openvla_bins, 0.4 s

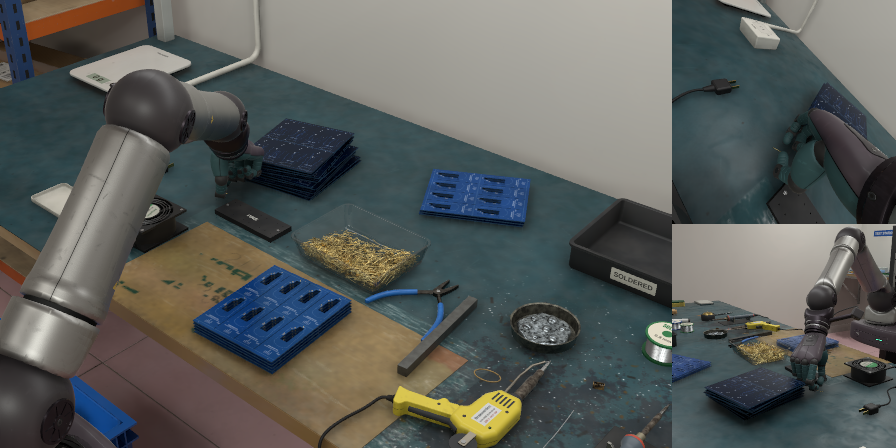R -189 -57 1641, -12 82 56, 21 -53 82, 4, tips 17 33 106, 18 61 108, 7 44 74, -10 40 66, -21 39 59. Base. Camera 821, -1 -85 -53

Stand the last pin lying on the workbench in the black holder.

128 130 129 128 128 128 1 129 131 127 129 124 126 128 128 128 128 128 127 128 128 128 128 128 128
